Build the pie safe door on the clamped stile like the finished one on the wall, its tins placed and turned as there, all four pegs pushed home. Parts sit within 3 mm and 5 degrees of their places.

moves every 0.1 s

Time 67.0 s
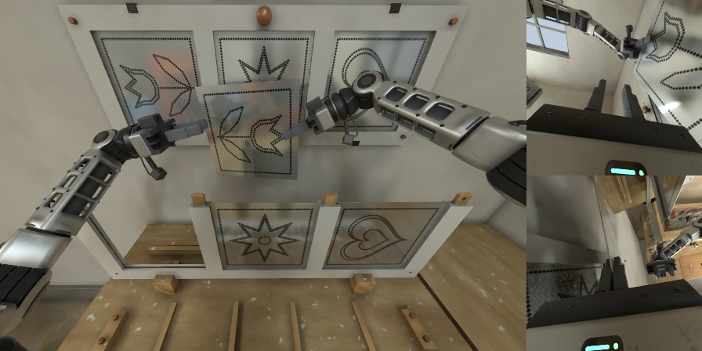C533 R514541369417552520476500403002e590528295 L468527344598478501499500600030e404571279 E500532

R493475498503500519500 L501499500500500500500
R495476498503500519500
R495476497503500520500
R496476495503500520500
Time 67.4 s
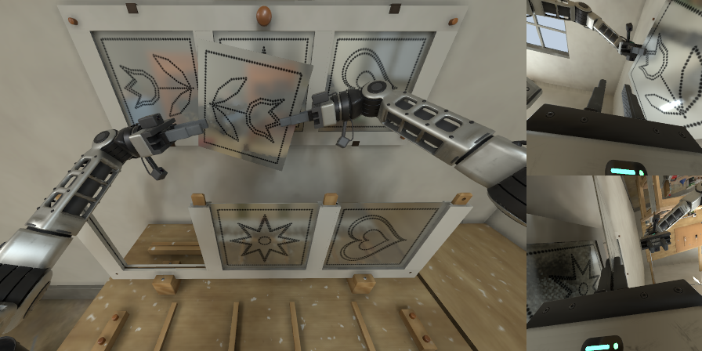C533 R512531368406526522476497403002e594535294 L469527344598478501499500600030e404571279 E500532

R497476493502499519500
R498477491502498519500e500528498
R499480488503497519500e497535498
R501482484503496519500e496537496
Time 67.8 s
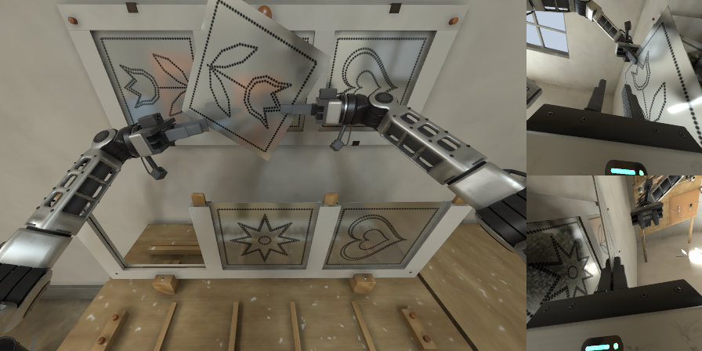C533 R512521363402499519481495402002e595546292 L469527344598478501499500600030e404571280 E500532

R502483479503495519500e496535494
R504487474503493518500e494537492
R506492469504491516500e491539491
R508496466505490514500e489539490
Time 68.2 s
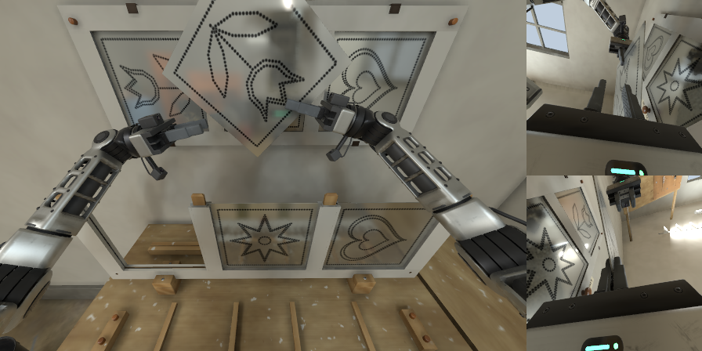C533 R513517354403477510491496401002e592562289 L469527344598478501499500600030e404571280 E500532

R507498471504491511500e489531491
R505499478503493507500e492520493
R502499488502496504500
R501500496
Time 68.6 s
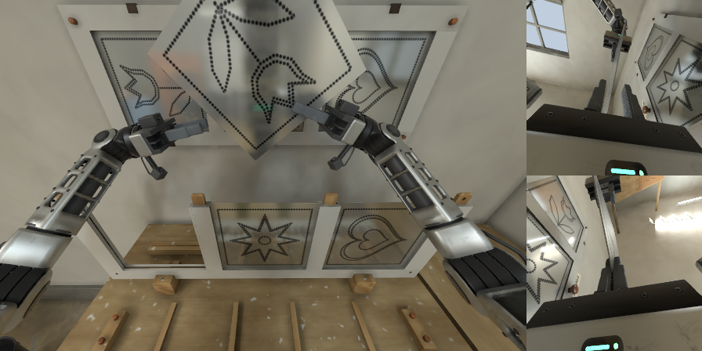C533 R516517344406466499501500400002e589571286 L469527344598478501499500600030e404571280 E500532

hold
hold
L507500499
L514499499
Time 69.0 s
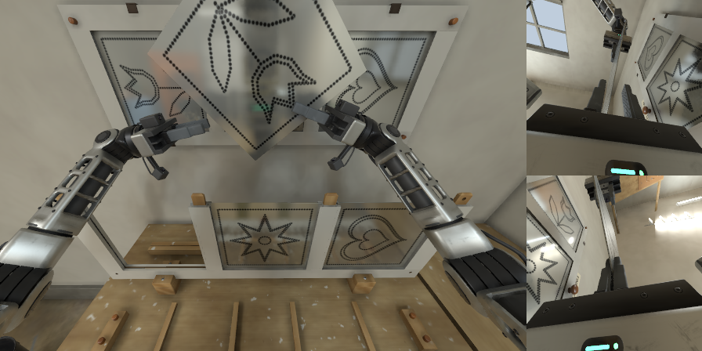C533 R516517344406466499501500400002e589571286 L471527344598478501499500600030e405571280 E500532

R500499500 L522497499
L526495500
L528493500
L526494500
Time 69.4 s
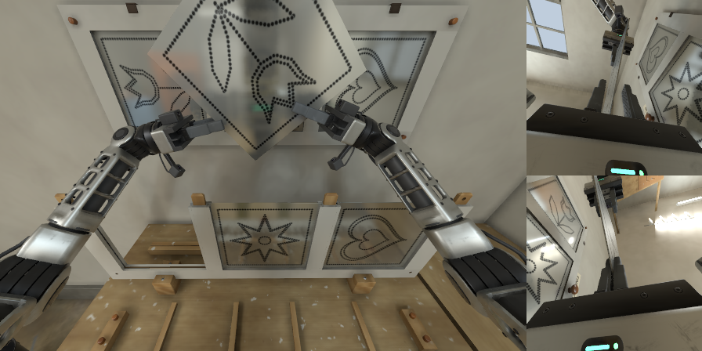C533 R516517344406466499501500400002e589571286 L480525344598478501499500600030e409572282 E500532

L521495500e506498505
L516496499
L509498499
L503499500
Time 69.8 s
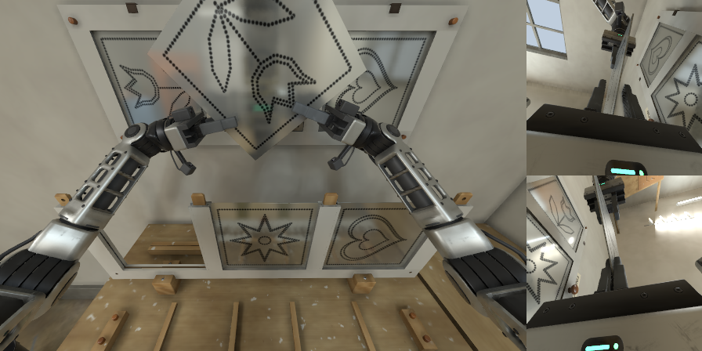C533 R516517344406466499501500400002e589571286 L487523344598478501499500600030e411571284 E500532

hold
L500500500500500500470
hold
hold
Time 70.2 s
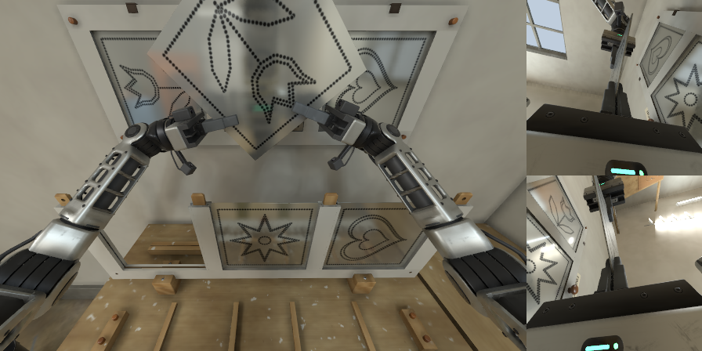C533 R516517344406466499501500400002e589571286 L487523344598478501499500600001e411571284 E500532

hold
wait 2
R500500500500500500524
hold
hold
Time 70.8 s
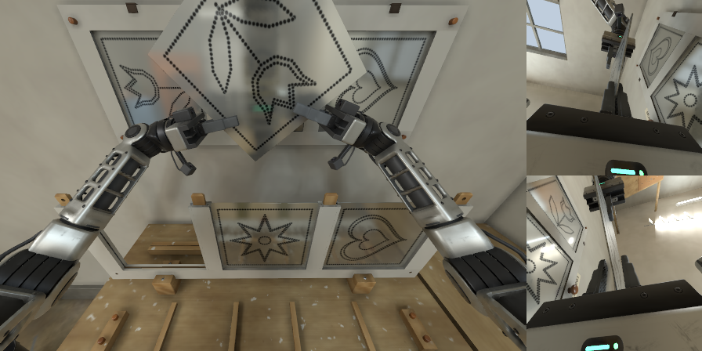C533 R516517344406466499501500400026e589571286 L487524344598479501499500600002e411571284 E500532

hold
R504502500
R512504500
R523508500
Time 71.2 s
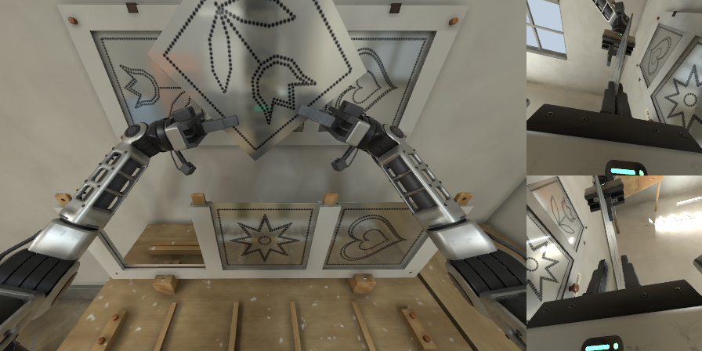C533 R519518344406466499501500400026e590571285 L487524344598479501499500600002e411571284 E500532

R534512500e506509490
R535513500e506508490
R528511500 L500499500500500499500
R517506500
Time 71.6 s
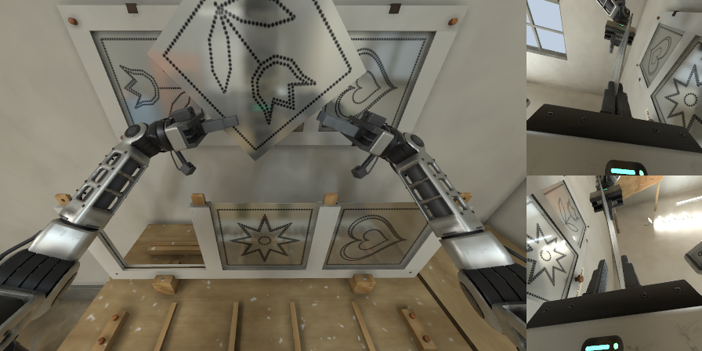C533 R532523344406466499501500400026e593574281 L487524344598479501499500600002e411571284 E500532

R507502500
hold
hold
hold
R504506493500501497500 L495497505500499503500
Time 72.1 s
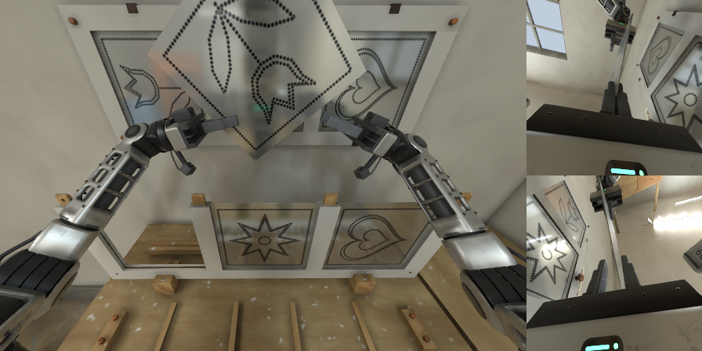C533 R533523345406466499501500400026e594574281 L487524344598479501499500600002e411571284 E500532

R509513485501501493500 L490495511500498507500
R516522475501501488500 L484492518500497512500
R520529467501501484500 L479491523501496515500
R523534464501502482500e538495461 L476490525501496517500
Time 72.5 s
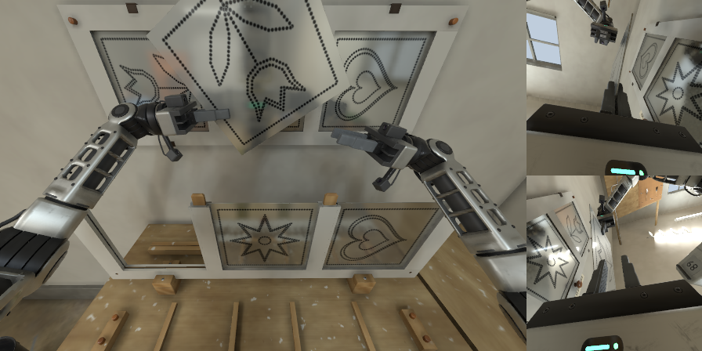C533 R539532335402481500499501400026e604575271 L481521351600496505495499600002e409560288 E500532

R524535463502501481540e536491459 L477492524500496517500
R525536465502500481540e532488459 L479494523500496517500
R524538467502500481533e528486460 L480496520501496518500
R524540469501500481500e525483460 L482498517501496518500
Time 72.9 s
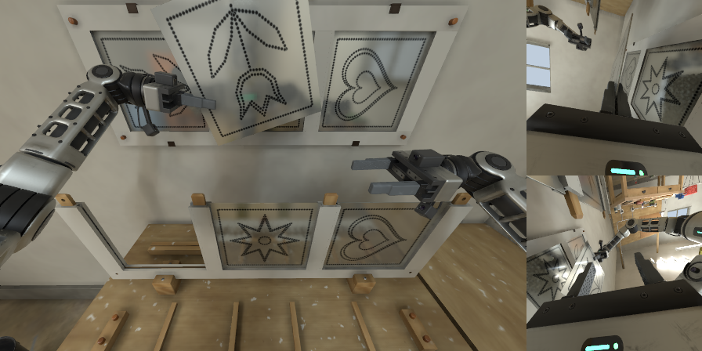C533 R550547320400509502498504400070e618570254 L471519360597523510490497599002e409542293 E500532

R524540470501500481500 L483500515501496518500
R524541473501500481500 L485502513501496517500
R524543475500499481500 L486504511500496517500
R524544477500499481500 L487505509500497518500
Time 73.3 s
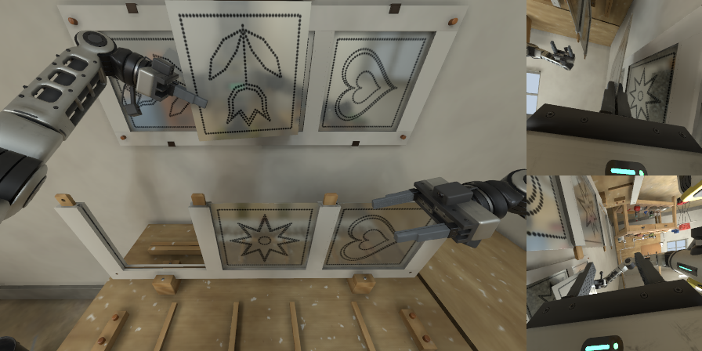C533 R560565309407536503499505400070e626562238 L464520366586549515486493599002e413529295 E500532

R524544479500499481500e509479475 L488506508501497518500
R524545480500499481500 L489506507501497518500
R524545481499499481500 L488506506501497517500
R524546481499499481500 L488506504501498517500
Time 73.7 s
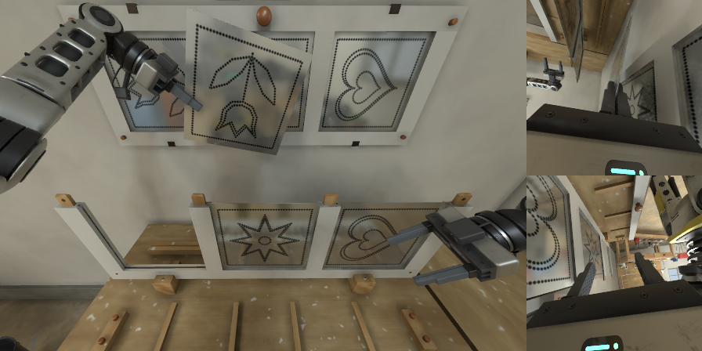C533 R570584300420560502502505400070e628557229 L459523369568571519485489598002e419520296 E500532

R524546481499499481500 L488506502501498518500
R525546481499500481500 L487505501501498518500
R526546481499500480500 L486505499500498518500
R526546481499500480500 L486504498500498517500
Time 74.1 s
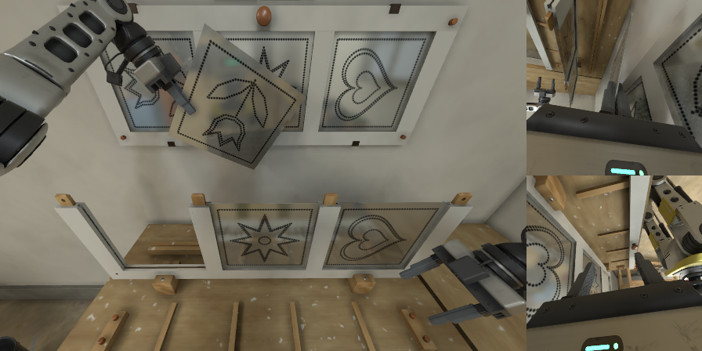C533 R581604292440580501503503400070e627560221 L453526369544587521486484598002e422514296 E500532

R526545480499501481500e497501483 L485502496500499517500
R526545479499501481500 L483500494500500517500
R527544478499501481500 L481499492500500517500
R527544477499501481500 L479497489499500518500e496490495
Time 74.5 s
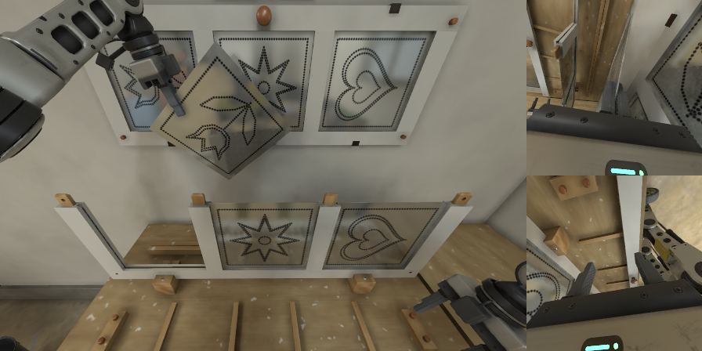C533 R591621285461592500503501400070e625561213 L447527368522595521489481598002e423511295 E500532

R527543477500501480500 L476494487498500518500
R527542477500501481500 L474490483497501517500
R526539478500501482500 L473488481497501516500
R521531482500501486500 L472486479496501516500e490484489
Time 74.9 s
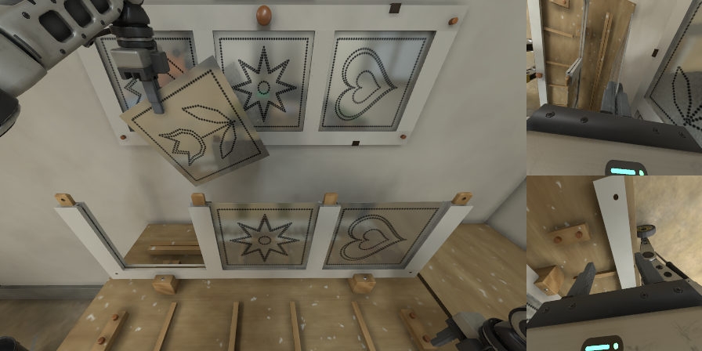C533 R603641274490600500502500400070e623562207 L435523360492598516496483598002e421506292 E500532

R514521487500501490500 L471484478495500515500e490475483
R508511493 L470482476495500514500e491470479
R503503498500500498500 L468481474494500514500e492470476
L465479472493500514500e495470475
